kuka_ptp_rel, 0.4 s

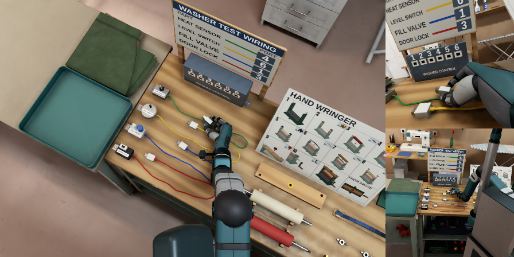R joints -82 67 96 -56 61, 118 687 16, -43 75 -51, 79 58 20, 6, tips 16 30 124, 16 57 126, 6 44 69. Torso joints 637. Base. Camera 3 245 1337, 3 31 -95, 99 -12 0

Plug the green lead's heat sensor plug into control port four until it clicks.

PTP_REL {A1 0.09, A2 -2.12, A3 1.08, A4 3.03, A5 3.10}
GRIP(0.0)
SET_thumb({thumb_x 0.7, thumb_y 11.3, thumb_z -4.0})
SET_index({index_x 2.1, index_y -11.2, index_z -5.0})
SET_middle({middle_x 0.0, middle_y 0.1, middle_z -2.8})
